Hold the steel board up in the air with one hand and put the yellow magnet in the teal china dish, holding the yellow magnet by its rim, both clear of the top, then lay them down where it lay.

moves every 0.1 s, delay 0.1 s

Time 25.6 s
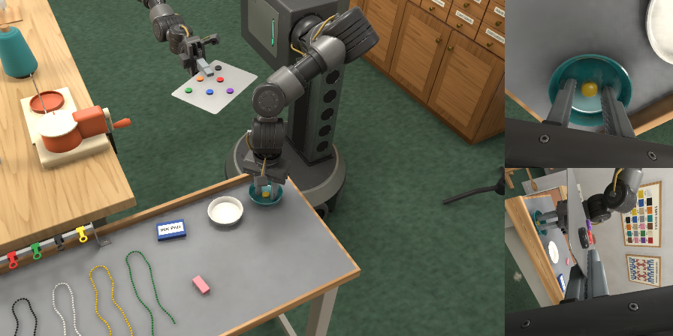C545 R471686523547500412500400499001e411673639 L509732455500600500408500539032e555635489

L500479502501500501500
L500473504502500503500
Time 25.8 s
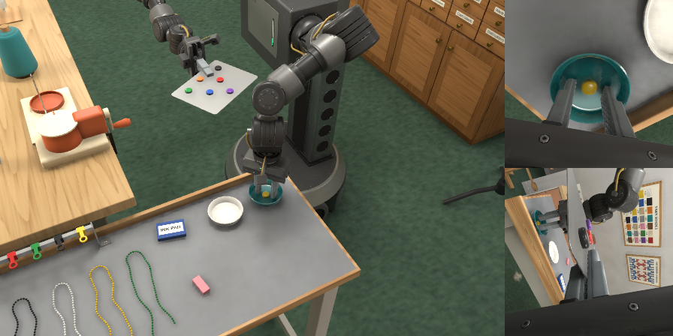C545 R471686523547500412500400499001e411673639 L509730455500600500408500539032e556633491

L499472509503500508500
L498475514505500512500
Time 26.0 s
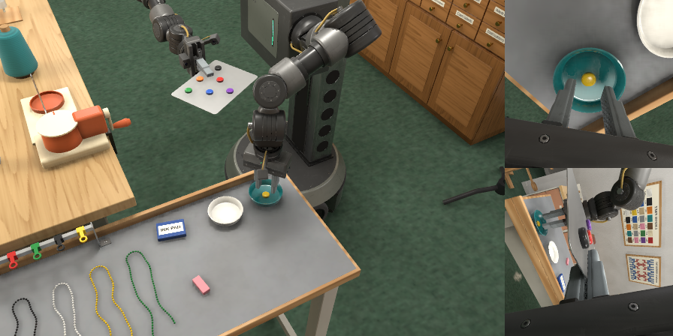C545 R471686523547500412500400500001e411673639 L509724455497600502408496539032e560631492

L498478517507500516500
L498479519508500518500
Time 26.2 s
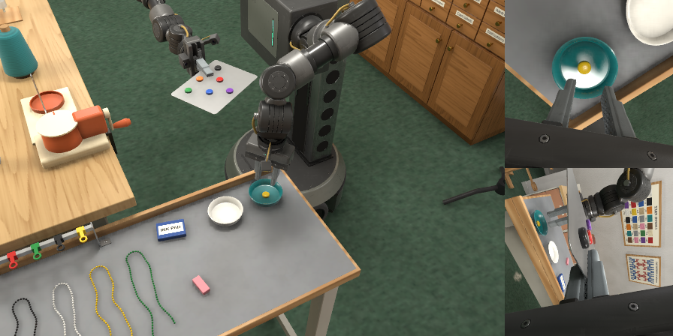C545 R471686523547500412500400500001e411673639 L508719459487599506409486539032e569632493

L498480520508500518500
L497479521508500518500
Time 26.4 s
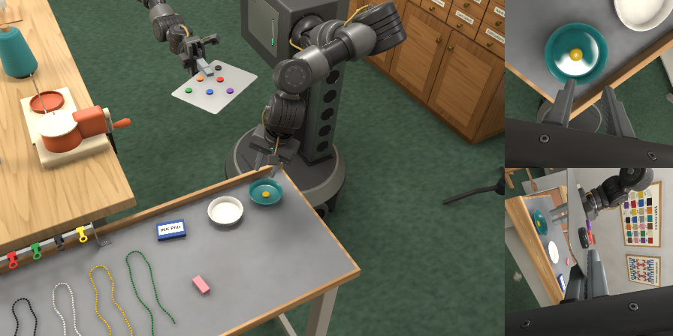C545 R471686523547500412500400500001e410673639 L508714462474596511412472537032e580636493

L497479520508500518500
L498478520509500518500
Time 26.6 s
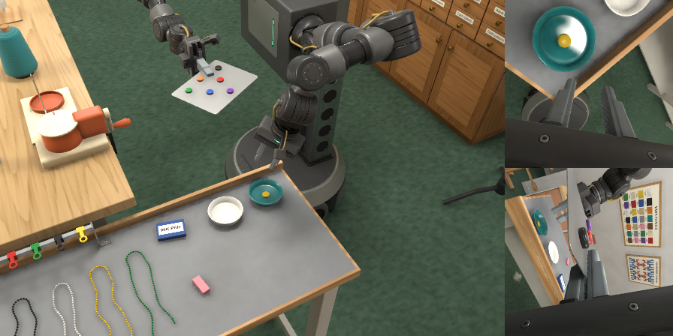C545 R471686523547500412500400500001e410673639 L507710467462591516416459536032e589642493

L498478520509500518500
R501499499 L498478519508500519500
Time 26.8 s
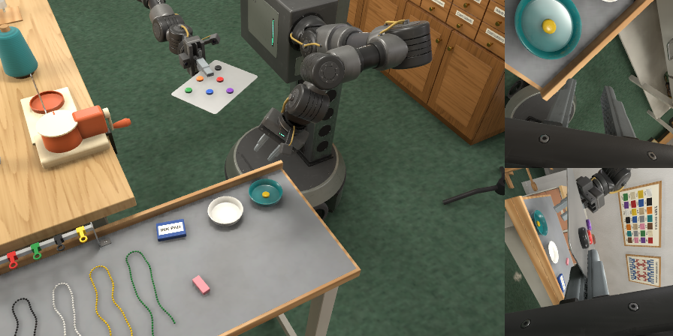C545 R471686523547500412500400500001e410673639 L507706471451584521422446533032e597649494

R501499498 L497478520508501519500
R502499498 L497477520508501518500
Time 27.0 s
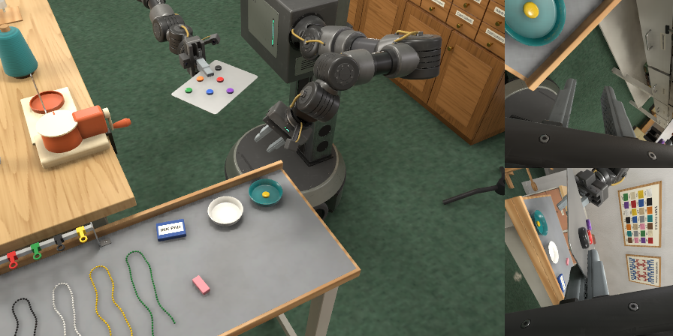C545 R471686522547500412500400500001e411673639 L506701475440576525430434529032e604658494

R502499497 L498477520508500518500
R501499497 L497478519508500518500
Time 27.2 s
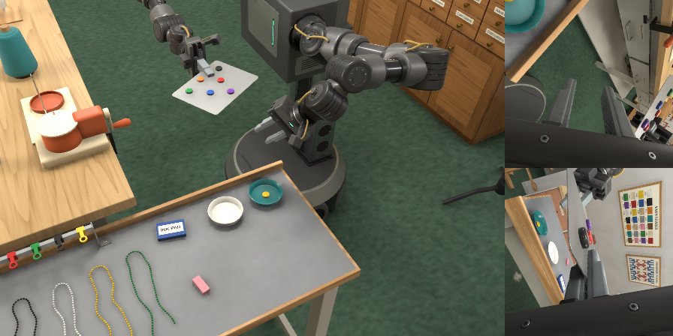C545 R472686522547501412500400499001e411673638 L506697479431566530439425526032e609665496

R502499496 L493481516508500519500
R502499496 L488484514508500519500
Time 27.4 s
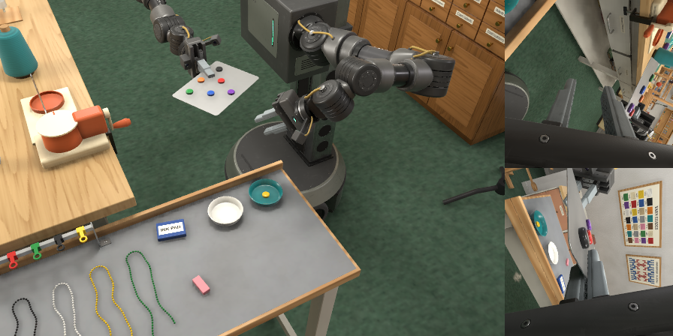C545 R472686521547500412500400500001e411673637 L505692482423555533450416521032e613670497

R502499496 L483488512508500519500
R502499497 L480492511508500518500
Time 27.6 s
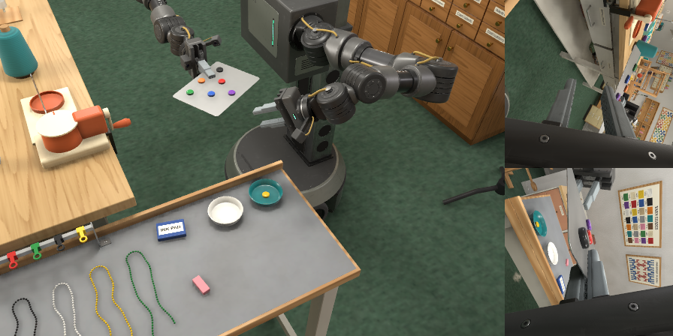C545 R473686520547501412500400499001e412673637 L502690485416542536461409516032e616675498

L478493510508500519500
R501499499 L477494510508500518500
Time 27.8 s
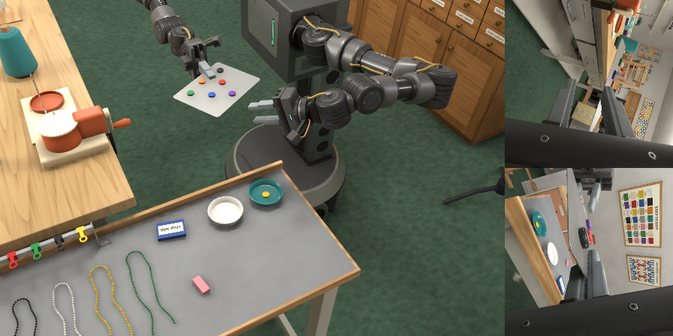C545 R473686519547501412500400499001e412673636 L498688487412529538473404511032e616679498

L474495512507500517500
L472497513506500515500
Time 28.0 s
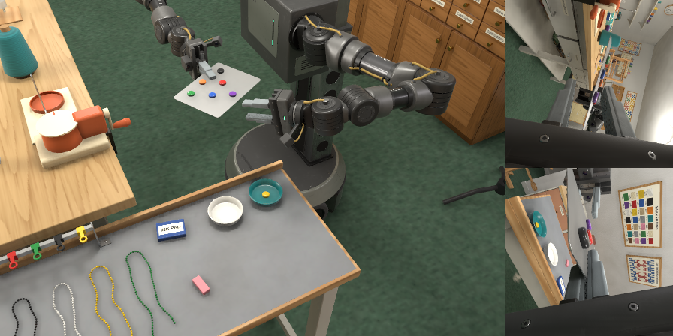C545 R473686519547501412500400499001e412673636 L493687489409516539486401506032e614682496

L473498512505500511500
L476499511503500507500
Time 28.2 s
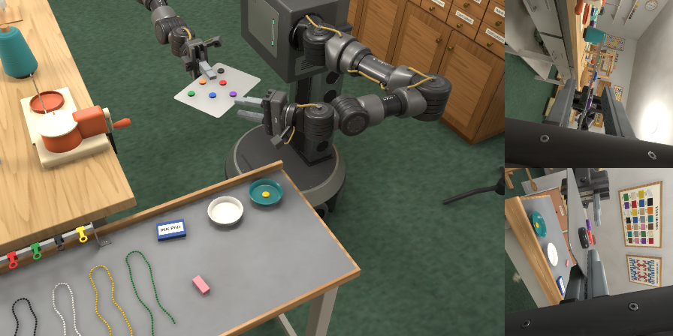C545 R473686519547501412500400499001e412673636 L487687492408505539496400502032e610684493

L482500508
L489500505
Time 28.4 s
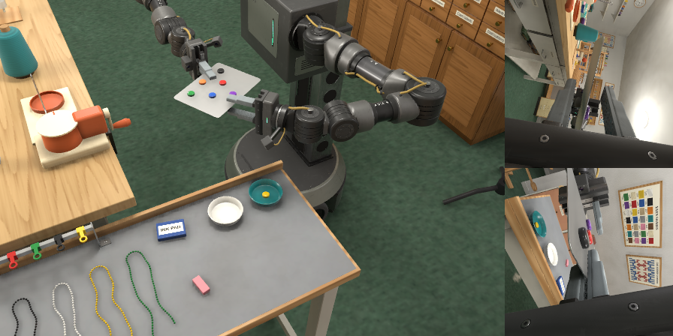C545 R473686519547501412500400499001e412673636 L482686494408501540499400500032e607685491

L495499503
hold
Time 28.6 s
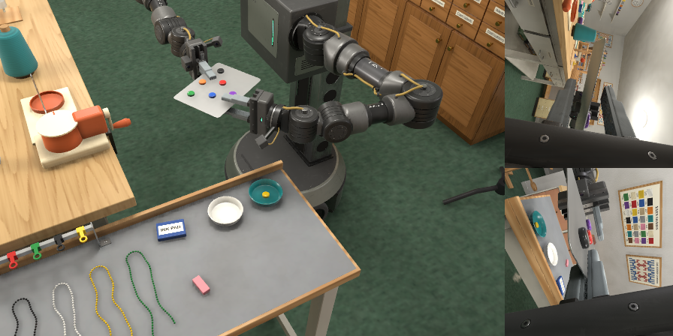C545 R473686519547500412500400499001e412673636 L480686494408500540500400500032e607685490

L500500501
L501500500500500500468
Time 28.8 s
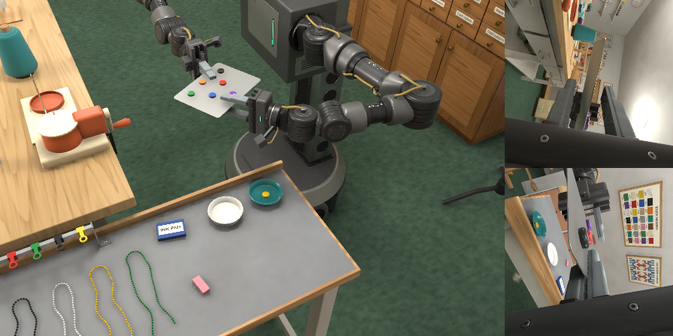C545 R473686519547500412500400500001e412673636 L480686495408500540500400500032e606685490

hold
hold
hold
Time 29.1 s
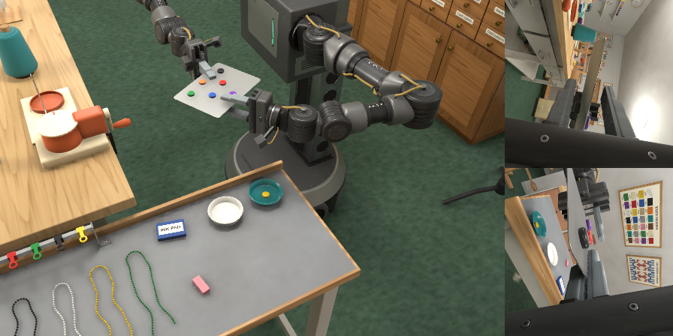C545 R473686519547500412500400500001e412673636 L480686494408500540500400500024e607685490

hold
hold
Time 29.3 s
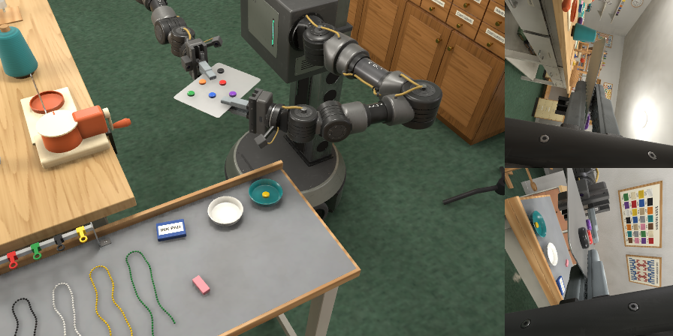C545 R473686519547501412500400499001e412673636 L480686494408500540500400500001e607685490

L500501501500500500500
hold
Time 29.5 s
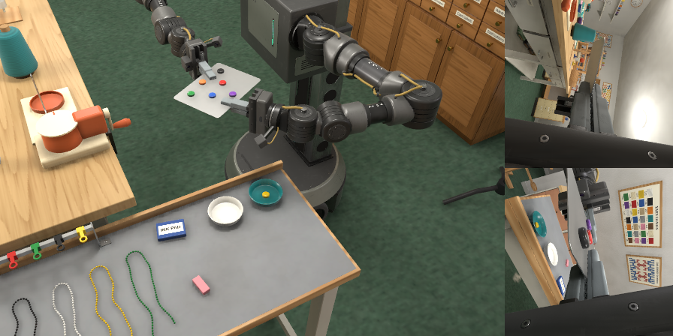C545 R473686519547500412500400499001e412673636 L480686494408500540500400500001e607685490

hold
hold
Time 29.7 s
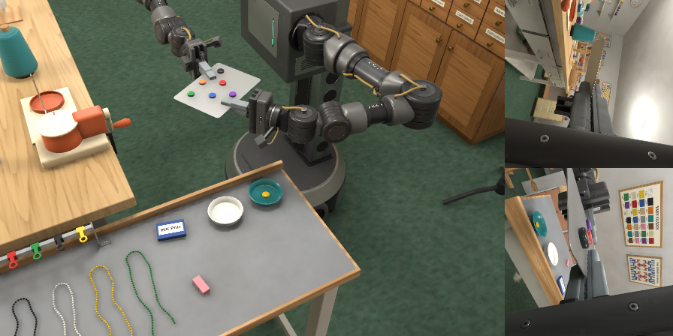C545 R473686519547501412500400499001e412673636 L480686494408499539500400500001e607685490

R500499500499500500534
hold
hold
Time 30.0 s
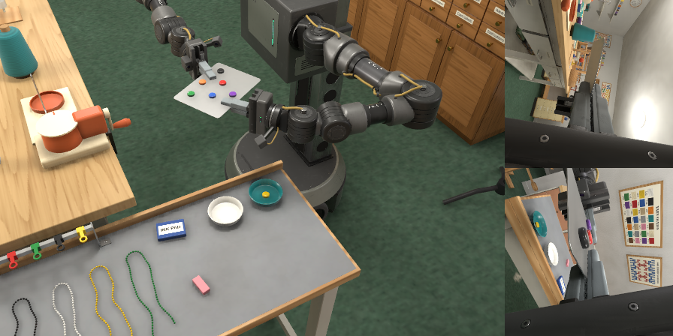C545 R473686519547501412500400499001e412673636 L480686494408499539500400500001e607685490

hold
L500498500
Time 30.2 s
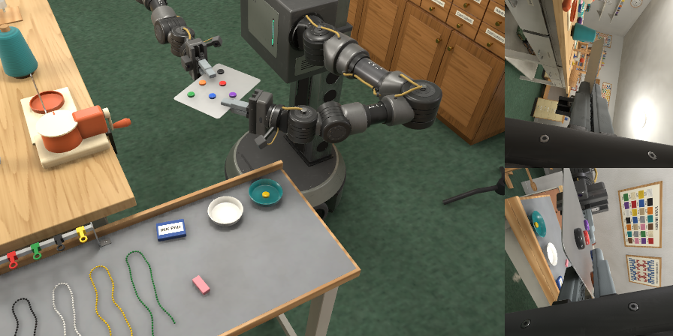C545 R473686519547500412500400500025e412673636 L480687495408500539500400500001e607685490

hold
R498500504
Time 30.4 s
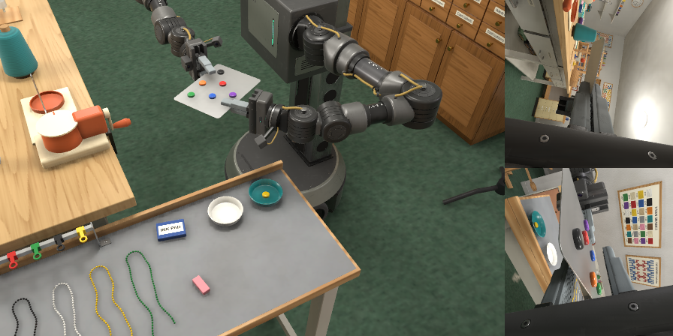C545 R473686519547500412500400500035e412674636 L480687494408501539500400500001e607685490

R495500510
R490500519 L502499498501499500500
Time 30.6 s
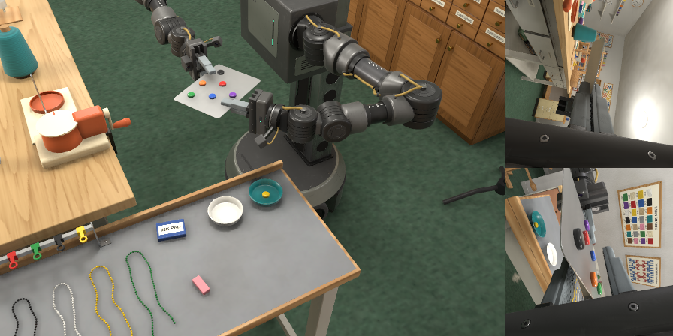C545 R473686520547500412500400500035e411673637 L480687494408501540500400501001e607685490

R485500530e487494528 L507500494501497500500
R481499537e486490535 L516503485500493501500
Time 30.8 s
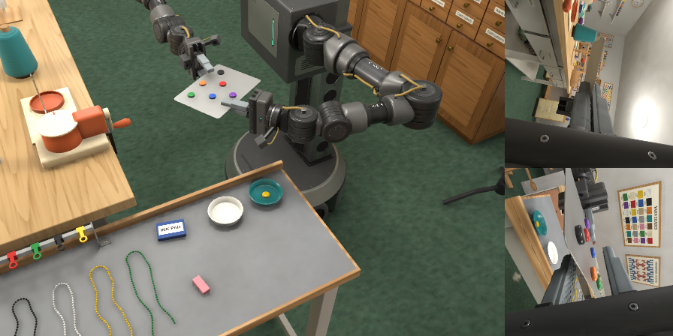C545 R470686524547500412500400500035e409673643 L481687494408501539499400500001e608684491

R480499539e487487538 L526505475500489501500
R483500534e490488534 L534507466500486500500
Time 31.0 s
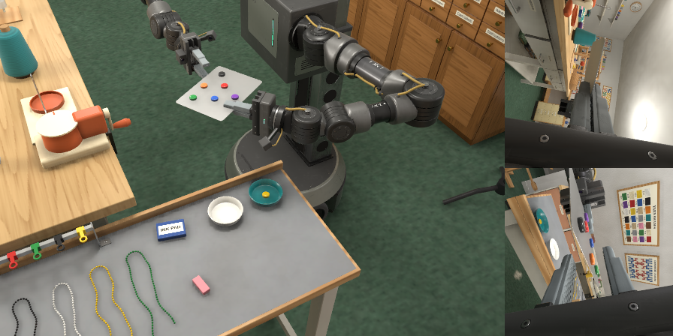C545 R466686532547500412500400500035e406670651 L484688490406501533500400501001e613684495

R488499525e494489525 L538508461501485500500
R493500515e497493515 L540510459501484501500
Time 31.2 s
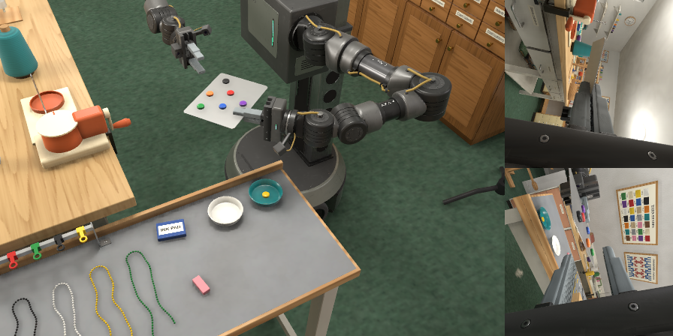C545 R463686539547500412500400500035e405668656 L492689483403501523499400501001e619683500

R497500506 L540510459501483501500
L540509459500483500500
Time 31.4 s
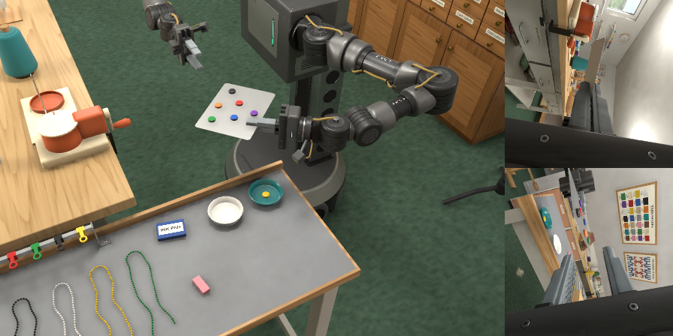C545 R461686541547500412500400500035e404667658 L500692474401500512500400500001e624682506

L540509460500484500500
L541509461500484500500e517504522
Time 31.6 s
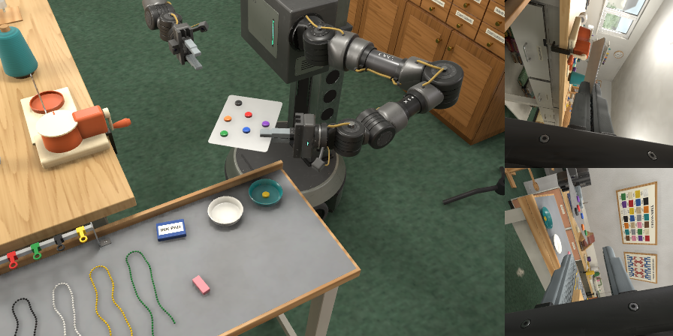C545 R461686541547500412500400500035e404667658 L509694466400501500499400500001e628681510

L542509459500483501500
L541511460500483501500
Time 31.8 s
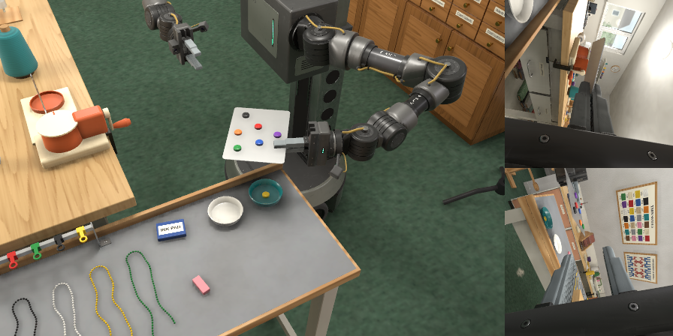C545 R461686541547500412500400500035e404667658 L517696458401501489499400501001e631683515

L539515460501483501500
L537519462501483501500
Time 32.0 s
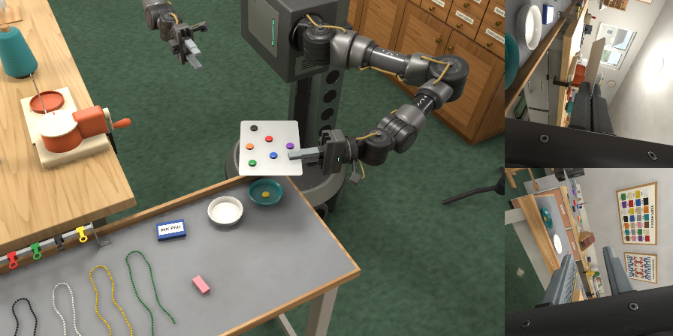C545 R461686541547500412500400500035e404667658 L526699449403500477499400501001e632684517

L536525464500482500500
L536529465500481500500
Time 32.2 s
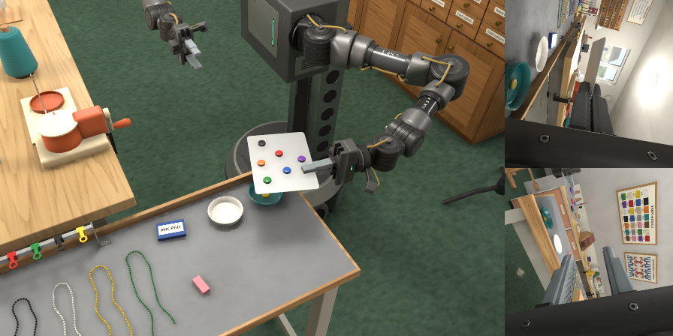C545 R461686541547500412500400500035e404667658 L534703441406500465500400500001e634685519

L535531465500481501500
L534532466500482501500
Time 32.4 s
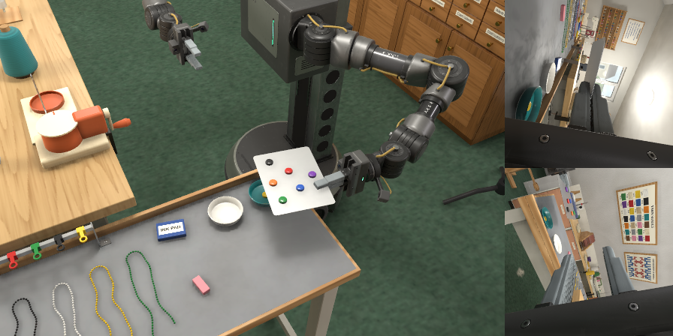C545 R461686541547500412500400500035e404667658 L541709434412501452499400500001e634689520

L533532467500482500500
L529532472500483500500
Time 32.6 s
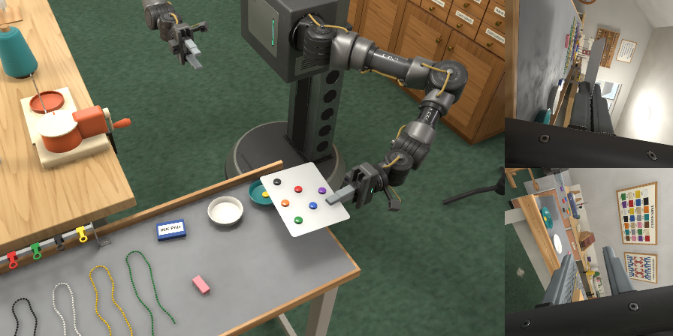C545 R461686541547500412500400500035e404667658 L548716427419500442499400500001e634693519

L522531479500485501500
L513528487500489501500e497523499
